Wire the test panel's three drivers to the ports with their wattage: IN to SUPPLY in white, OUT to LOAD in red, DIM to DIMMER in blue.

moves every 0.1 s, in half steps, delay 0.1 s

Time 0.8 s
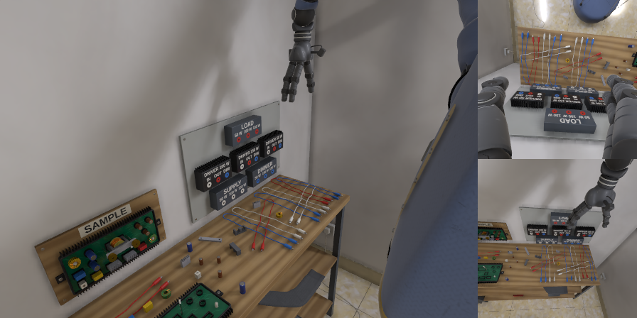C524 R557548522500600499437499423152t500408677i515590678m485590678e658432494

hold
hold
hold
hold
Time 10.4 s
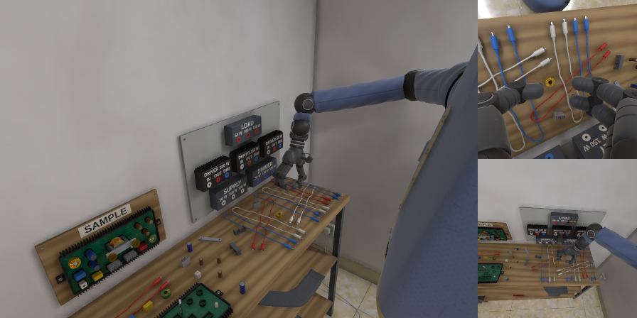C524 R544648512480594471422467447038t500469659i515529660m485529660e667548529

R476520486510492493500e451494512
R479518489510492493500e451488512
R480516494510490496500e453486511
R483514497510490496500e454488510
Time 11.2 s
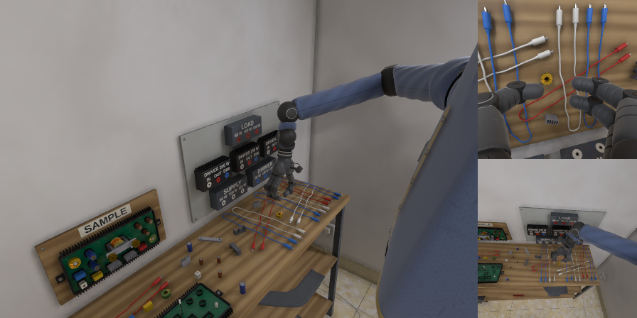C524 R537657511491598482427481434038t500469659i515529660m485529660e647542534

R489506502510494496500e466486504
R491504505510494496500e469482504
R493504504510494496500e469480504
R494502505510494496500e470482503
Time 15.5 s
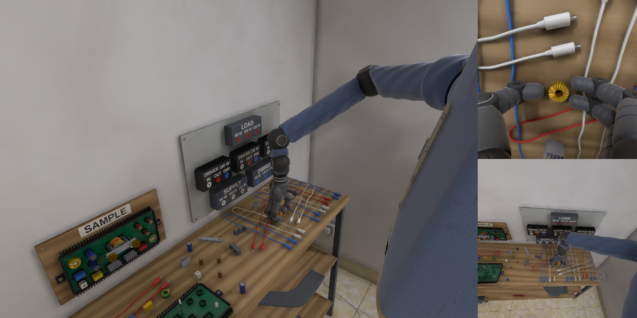C524 R537682514500600500435500424038t500469659i515529659m485529660e628542534

R500496497
R501496499i500501501m500501501
hold
hold
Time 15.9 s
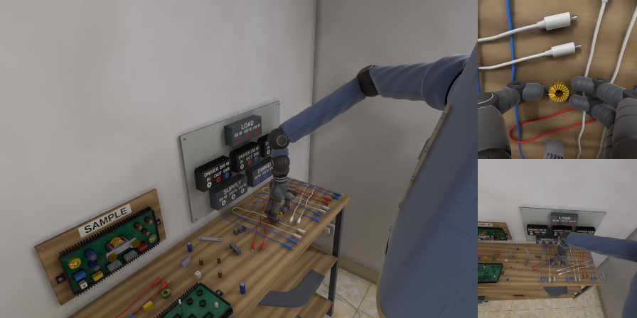C524 R537682514500600500435500424038t500469659i515529660m485529660e628542534

hold
hold
R500496497
R500494497
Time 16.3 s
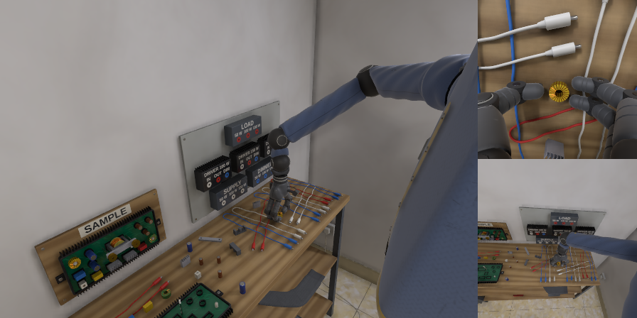C524 R537682514500600500435500424038t500469659i515530660m485529660e628542534

hold
hold
hold
hold
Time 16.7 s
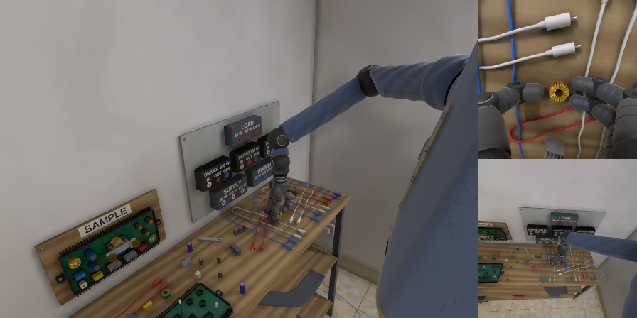C524 R537682514500600500435500424038t500469659i515530660m485530660e628542534

hold
R499496499
hold
hold
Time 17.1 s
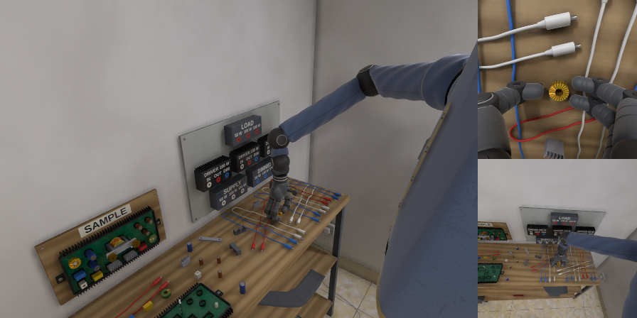C524 R537682514500600500435500424038t500469659i515530660m485530660e628542534

hold
Rt500505500i500495500m500495500
hold
Rt500505500i500495500m500495500
Rt500503500i500495500m500495500
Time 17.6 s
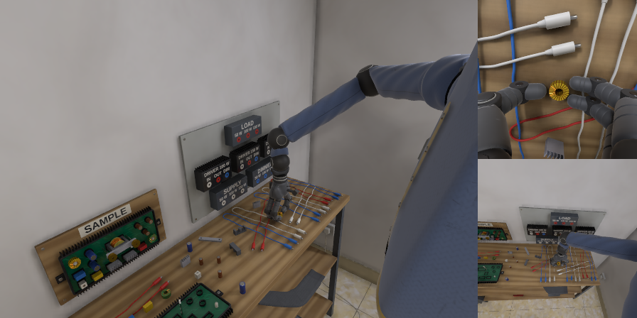C524 R537682514500600500435500424030t500473659i515526660m485526660e628542534

Rt500502500i500495500m500495500
Rt500502500i500495500m500495500
Rt500503500i500495500m500495500
Rt500499500i500495500m500500499
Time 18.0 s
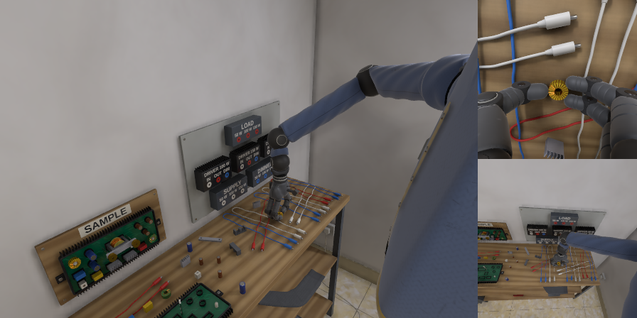C524 R537682514500600500435500424023t500475659i515520660m485521661e628542534

Ri500498500
Rt500502499i500498499m500497499
Rt500505498i500498498m500495499
Rt500504499i500499499m500497500
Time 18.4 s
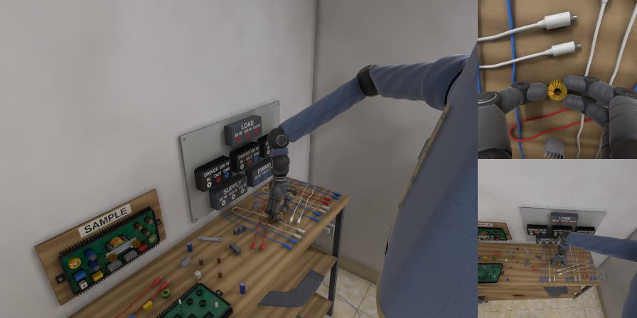C524 R537682514500600500435500424021t500475659i515518660m485520660e628542534

R500492497i500498499m500497499
R500482497t500504499m500496499
R499470496i500497499
R500456492t500504498
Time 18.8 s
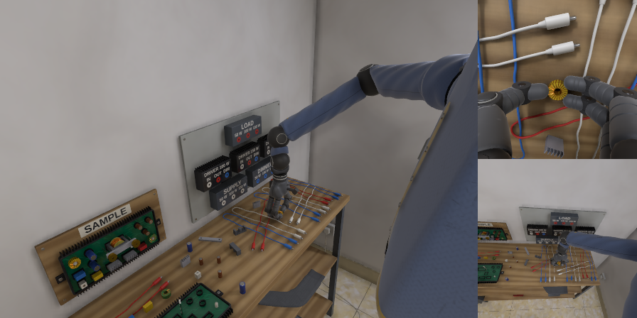C524 R537678514500600500435500424021t500476659i515518660m485520661e629541535

R495448477
R487446457
R481454433e470484500
R476466413e456488500
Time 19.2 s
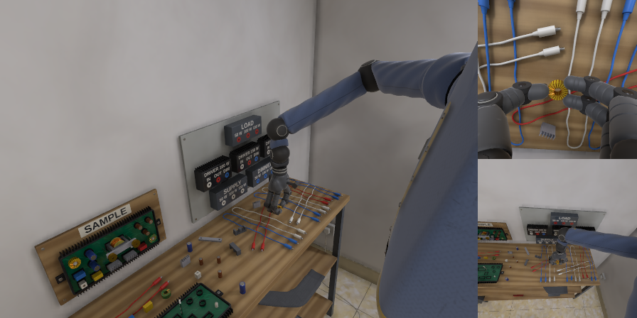C524 R535669508500600500435500424020t500476659i515518660m485520661e629538535

R471476398t500504498i500496498m500495498
R470484391t500505498
R472488390
R472492393e428510490
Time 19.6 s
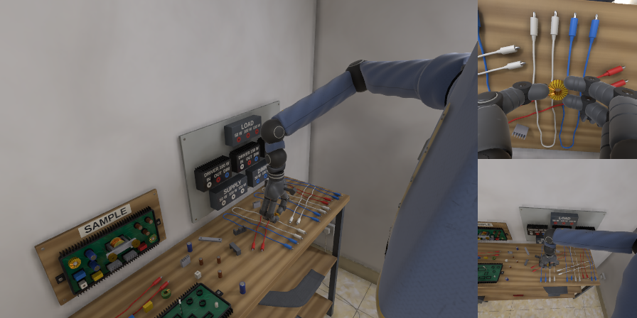C524 R529665487500600501435500424020t500476658i515518660m485520661e617537534

R472494393e423510487
R472498390e419518483
R470502388e403498478
R469502390e395486472
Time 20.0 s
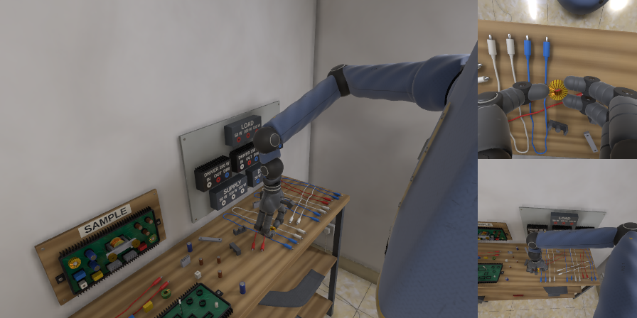C524 R523665463500600500434500424020t500477658i515518660m485520661e598540531

R470506391e397498465
R473514394e407522461
R477524407e424532465
R480534426e442542467
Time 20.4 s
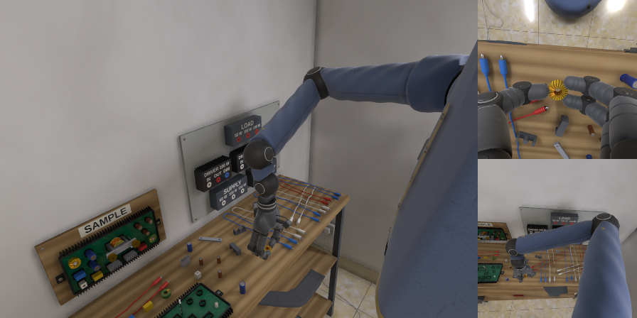C524 R516667441501600500435501424020t500477658i515518660m485520661e574540523

R486544447e463546475
R494548470e484542485
R498542489e499530496
R500530494
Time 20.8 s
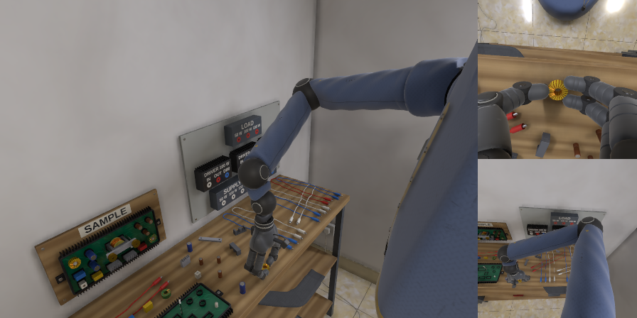C524 R514677432501600500434501424020t500477658i515518660m485520661e563549516

R502518496
R500510497
R499504499
hold
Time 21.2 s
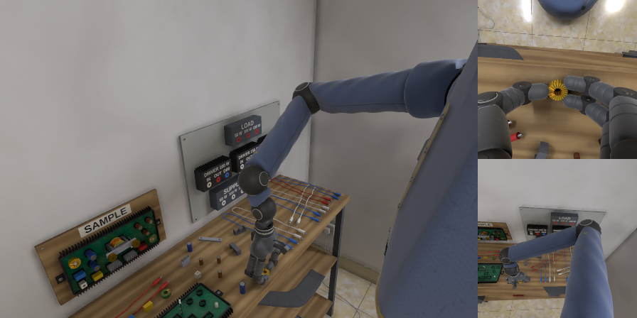C524 R514681431501600500435500424020t500476658i515518660m485520660e563552515

hold
hold
R499502499t500502499i500498499m500497499
Rt500501500i500499500m500499500
R500500497t500499500i500502500m500502500
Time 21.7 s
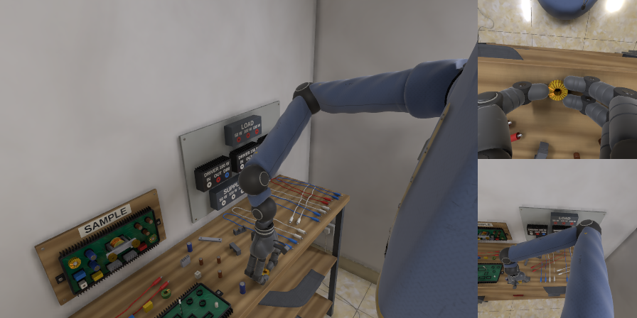C524 R513682432500600500435500424021t500476658i515518660m485520661e563553515

Rt500497500i500503500m500503500
Rt500496500i500504500m500504500
Rt500492501i500510500m500509500
Rt500493500i500511500m500513500
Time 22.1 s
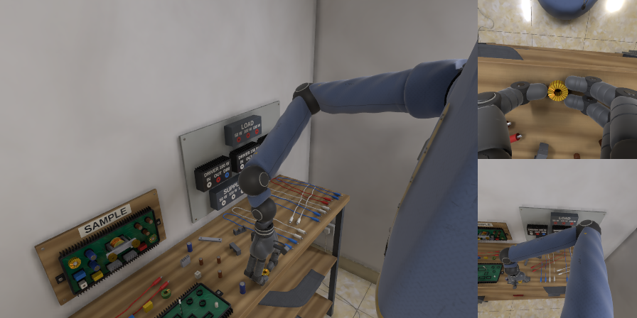C524 R513682432500600500435500424026t500473659i515521660m485522660e563553515

Rm500513499
Rm500510499
Rm500504500
R500490497m500498500
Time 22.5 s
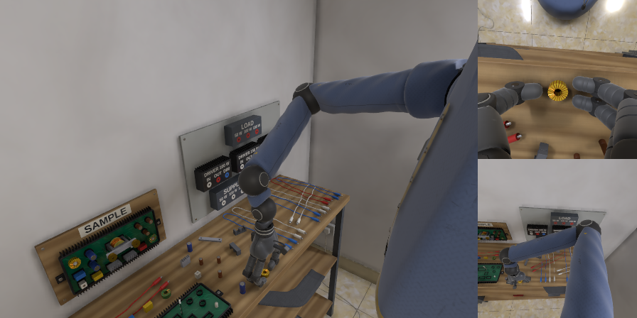C524 R513682432500600500435500424044t500467659i515531660m485535660e563553515

R500478497m500496500
R500462500m500496500
R501446504
R502434514501500501500e519454518
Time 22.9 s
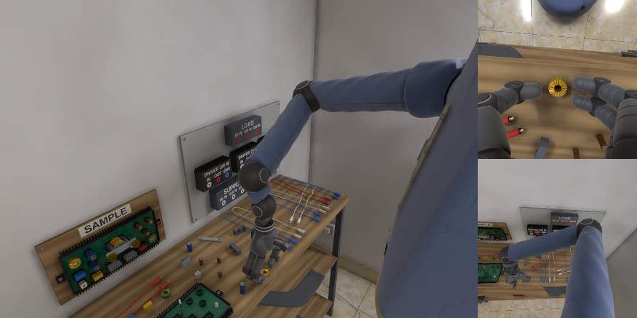C524 R513676432500600500435500424044t500466659i515532660m485533660e564548517

R502426534503502503500e532440525
R502430561504506504500e555438536
R502442588504506504500
R503458606504506504500
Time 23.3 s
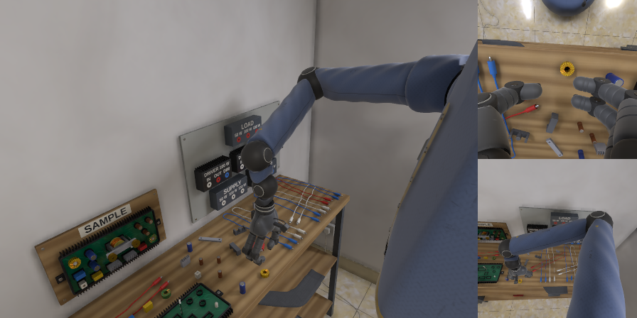C524 R514663440498600502433500426043t500466659i515532660m485532660e570538521

R501472616504506504500
R501480619506504503500e592474535
R501486619506504503500e587478529
R501492616506504503500e581486523
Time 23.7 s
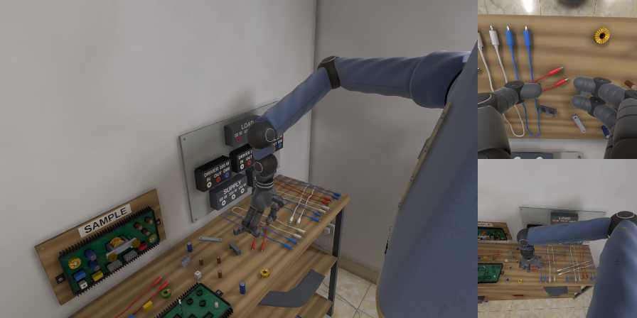C524 R514657465494600504430499428043t500466659i515532660m485532660e590531529

R503498618506504503500e578494520
R501500619504504504500
R504506619504504504500
R501506616507504505500
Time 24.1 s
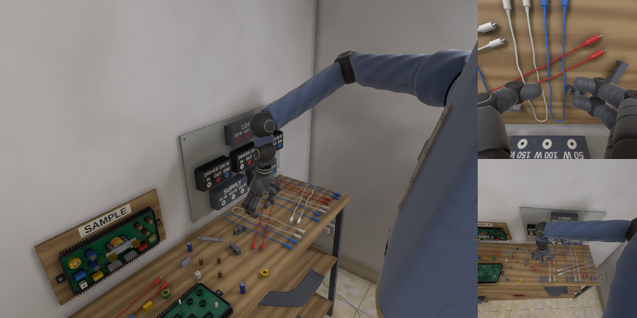C524 R514657491492599507428500430043t500466659i515532660m485532660e607529533

R501512613506504503500e545500507
R500518606506504503500e534502504
R501520595506504503500
R501524575504502504500
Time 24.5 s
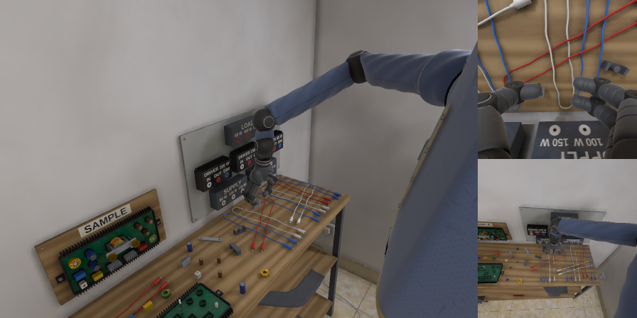C524 R515660517490599510426500432043t500466659i515532660m485532660e616529535

R501528557504502504500
R501526537
R501522518
R500516506
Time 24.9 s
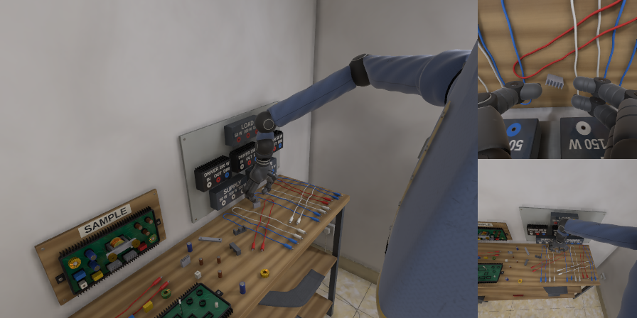C524 R515667531489599512425499433043t500466659i515532660m485532660e620533535

hold
hold
hold
hold
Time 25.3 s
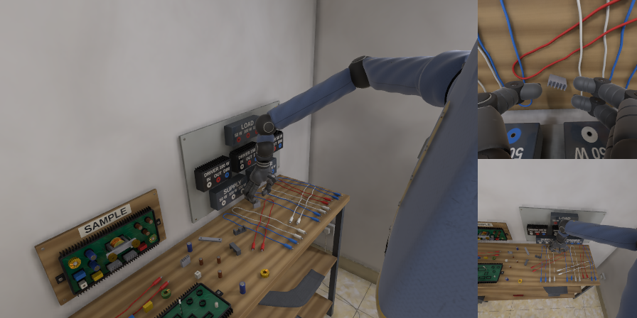C524 R515668532488599512425500434043t500466659i515532660m485532660e620534535

R499508499
R497520500
R497528500
R496532501
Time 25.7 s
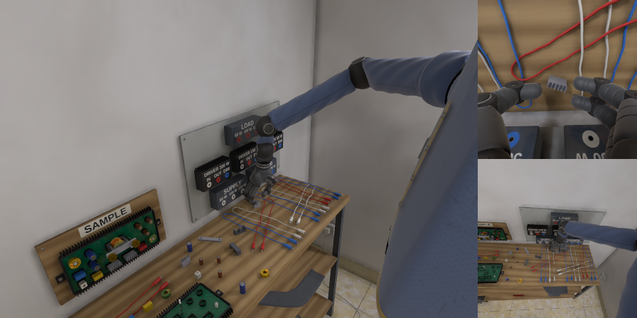C524 R514672532488599512425500433043t500466659i515532660m485532660e618536534

R496532501
R497526500
R497518500
R499512499503498500500
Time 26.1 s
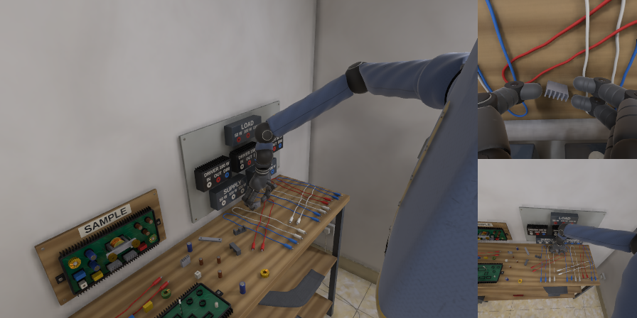C524 R514678533489599512425500434043t500466659i515532660m485532660e617539534

R500504497
R500498497
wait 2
Rt500506500i500495500m500495500
hold
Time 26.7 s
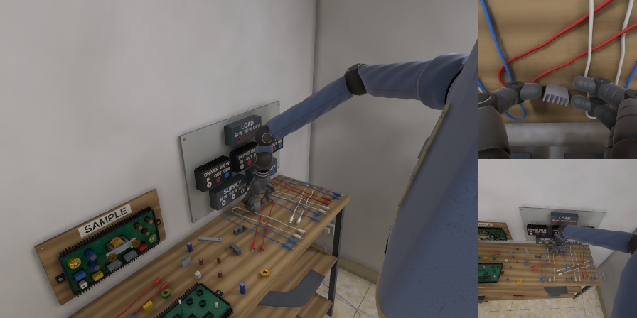C524 R513680533488598513426500433043t500466659i515532660m485532660e616540534

Ri500495500
Rt500503500i500495500m500495500
Rt500502500i500495500m500495500
Rt500499500i500495500m500499500
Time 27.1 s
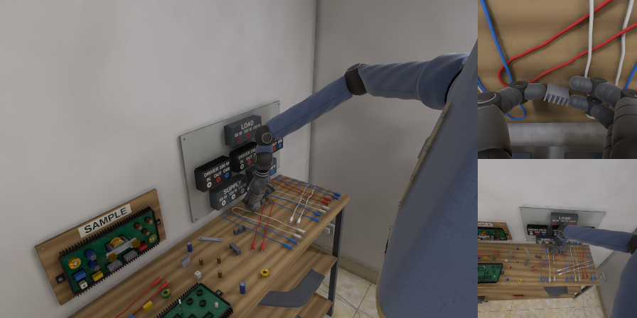C524 R513680533488598513426500433032t500472659i515526660m485527660e616540534

Rt500497500i500495500m500501500
Ri500495500
Ri500495500
Ri500495500
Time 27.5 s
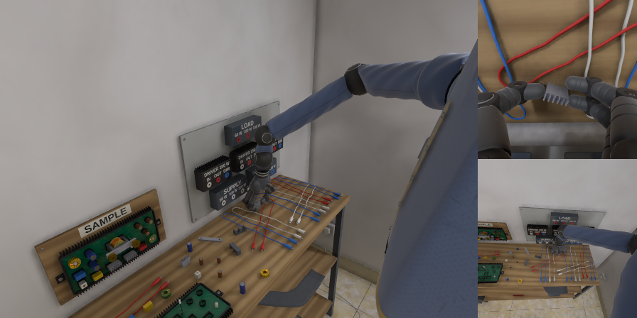C524 R513680533488598513426500433031t500470659i515519660m485527660e616540534

Ri500495500
Ri500495500
Ri500495500
Ri500495500
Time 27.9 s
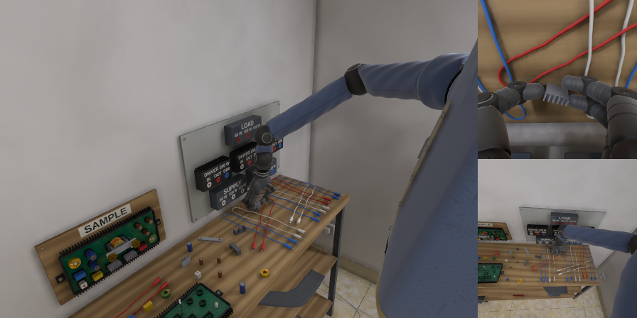C524 R513680533488598513426500433029t500469659i515514660m485527660e616540534

Ri500495500
Ri500495500
Rt500506499i500500499m500498499
Rt500507500i500498500m500497500
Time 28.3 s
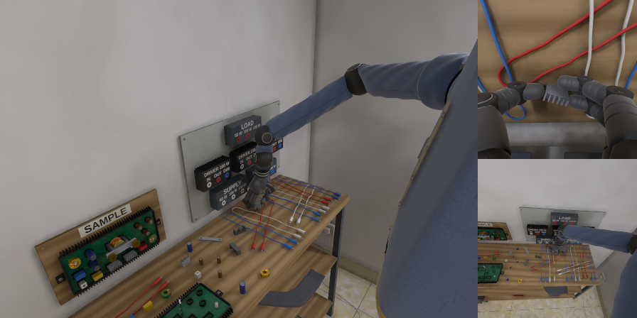C524 R513680533488598513426500433026t500469659i515509660m485527660e616540534

Rt500508500m500495500
Rt500502500i500499500m500499500
Rt500503498i500499499m500497498
Ri500498499m500496498
R502494496t500505498i500497499m500494498
R503484494
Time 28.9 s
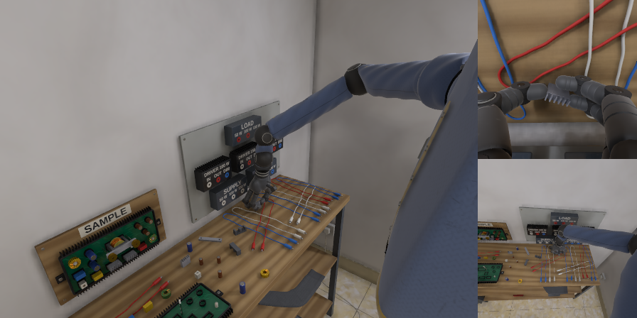C524 R513680533488598513426500433020t500475659i515507659m485527660e616540534

R505472490
R509460483
R512454469
R516454452
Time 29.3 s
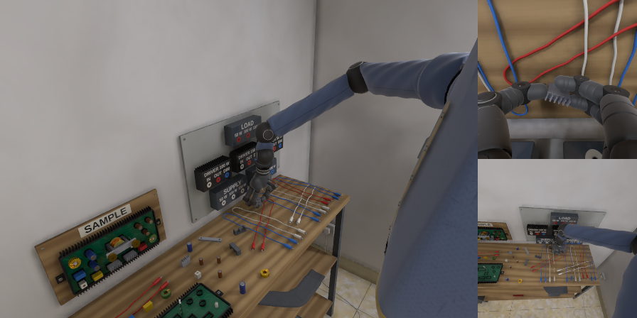C524 R515675531488598513426500433018t500475659i515504659m485527660e618538534

R512456434e504482502
R508462414e493486501
R500470400e477494499
R494476394e465502497
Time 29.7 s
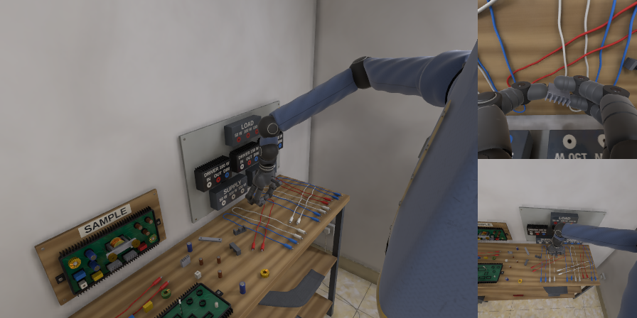C524 R517666518488598514426500433018t500475659i515504659m485527660e620534535

R490482392e452500495
R487488389e442502494
R483490390e434506490
R481492392e431514487
